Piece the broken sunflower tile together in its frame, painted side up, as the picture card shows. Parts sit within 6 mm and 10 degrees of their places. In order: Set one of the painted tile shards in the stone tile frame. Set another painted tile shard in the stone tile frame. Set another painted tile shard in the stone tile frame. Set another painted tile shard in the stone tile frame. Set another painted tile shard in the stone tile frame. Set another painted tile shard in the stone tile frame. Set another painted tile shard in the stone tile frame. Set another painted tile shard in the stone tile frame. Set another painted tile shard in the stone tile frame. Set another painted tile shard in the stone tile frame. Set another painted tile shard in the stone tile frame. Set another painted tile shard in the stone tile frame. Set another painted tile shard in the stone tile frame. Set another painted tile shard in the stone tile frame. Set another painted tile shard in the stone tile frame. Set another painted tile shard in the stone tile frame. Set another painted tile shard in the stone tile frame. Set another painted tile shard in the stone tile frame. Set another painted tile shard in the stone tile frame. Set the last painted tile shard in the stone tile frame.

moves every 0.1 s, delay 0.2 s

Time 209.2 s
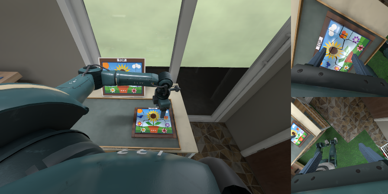C546 R610527259499600500585501447110e605487186 L521618340500600501518501402084e446561340 E532546

L500485496
L501492499
L501497500499500500500
L500499500
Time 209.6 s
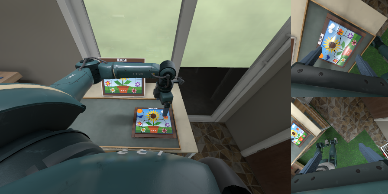C546 R610527259499600500585501447110e605487186 L521608338500600500518500402100e447557341 E532546

hold
hold
hold
hold
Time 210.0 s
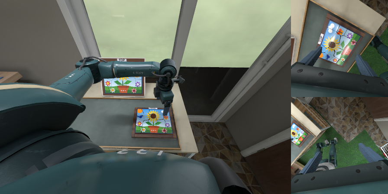C546 R610527259499600500585501447110e605487185 L521608338500600500518500402100e447557341 E532546

hold
hold
hold
hold
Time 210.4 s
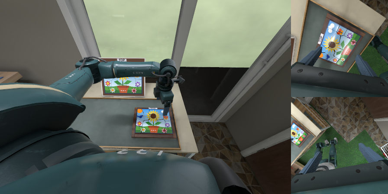C546 R610527259499600500585501447110e605487185 L521608338500600500518500402100e447557341 E532546

hold
hold
hold
hold
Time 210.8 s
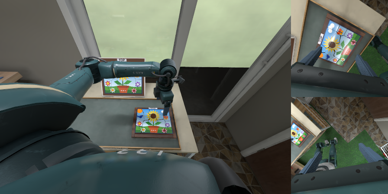C546 R610527259499600500585501447110e605487185 L521608338500600500518500402100e447557341 E532546

done
